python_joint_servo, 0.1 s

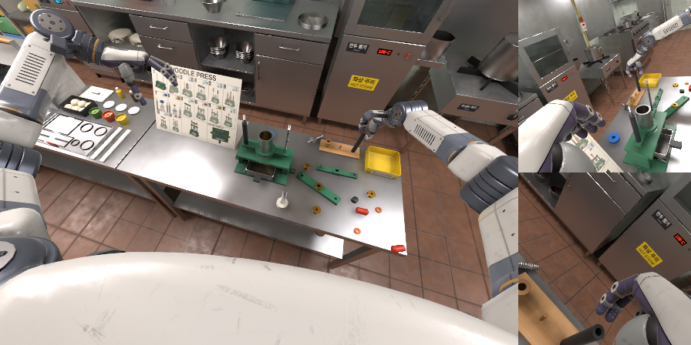R joints 67 34 -81 45 75 -36 7, 746 -327 900, 0 0 -100, 99 13 0, 35, tips 15 22 124, 24 72 125, 7 71 125, -10 40 66, -21 39 60. L joints 54 57 -32 67 116 -88 -44, 567 375 1143, -15 -42 -90, -59 76 -26, 90, tips 15 6 124, 20 -99 125, 4 -99 125, -12 -99 121, -28 -99 105. Torso joints 804. Base. Head 9 58. Camera 118 11 1501, 52 8 -85, 16 -99 0
right.servo_j([1.164, 0.587, -1.421, 0.784, 1.314, -0.636, 0.118])
right.gripper.move(0.035)
right.move_thumb(0.015, 0.022, 0.124)
right.move_index(0.024, 0.072, 0.125)
right.move_middle(0.007, 0.071, 0.125)
right.move_ring(-0.010, 0.040, 0.066)
right.move_little(-0.021, 0.039, 0.060)
left.servo_j([0.951, 1.003, -0.562, 1.172, 2.020, -1.541, -0.765])
left.gripper.move(0.090)
left.move_thumb(0.015, 0.006, 0.124)
left.move_index(0.020, -0.099, 0.125)
left.move_middle(0.004, -0.099, 0.125)
left.move_ring(-0.012, -0.099, 0.121)
left.move_little(-0.028, -0.099, 0.105)
torso.move(0.804)
base.move(0.000, 0.000, 0.000)
head.move(0.157, 1.012)

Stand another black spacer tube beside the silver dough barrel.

right.servo_j([1.137, 0.553, -1.416, 0.727, 1.310, -0.603, 0.100])
right.move_little(-0.021, 0.039, 0.059)
left.move_index(0.021, -0.100, 0.125)
head.move(0.155, 1.011)
